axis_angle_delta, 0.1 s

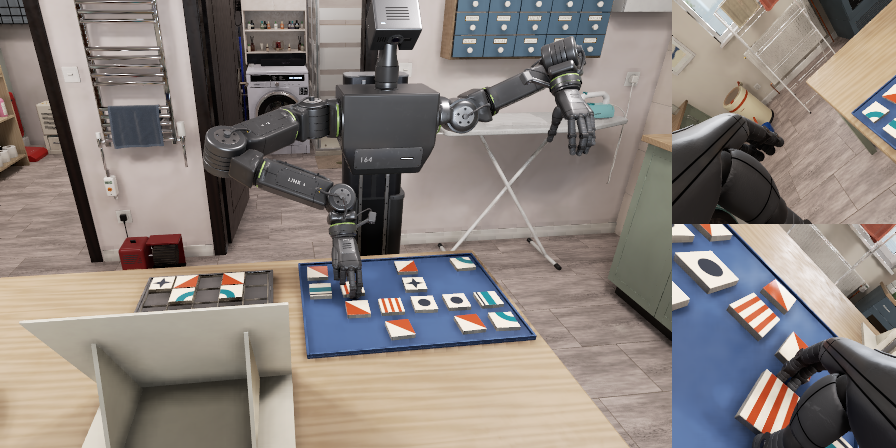R 467 -152 878, 0 0 -100, 100 4 0, 48, tips 12 9 105, 20 69 105, 5 69 105, -8 34 55, -18 33 50. L 417 324 1187, 0 0 -100, -100 -1 0, 81, tips 13 10 103, 18 -89 104, 3 -90 105, -11 -90 102, -24 -88 86. Base. Camera 1355 -296 1475, -89 11 -44, 12 99 0

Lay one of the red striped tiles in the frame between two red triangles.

right position: 0.0 0.0 -0.1; rotation: -0.06 0.97 0.22 0.1; gripper: 3.1; thumb: 0.1 1.1 -0.1; index: 0.0 -0.4 0.0; middle: 0.0 -0.6 -0.1; ring: 0.0 0.0 -0.3; little: 0.1 0.0 -0.2
left position: 0.0 0.0 0.0
base: 0.0 0.0 0.0
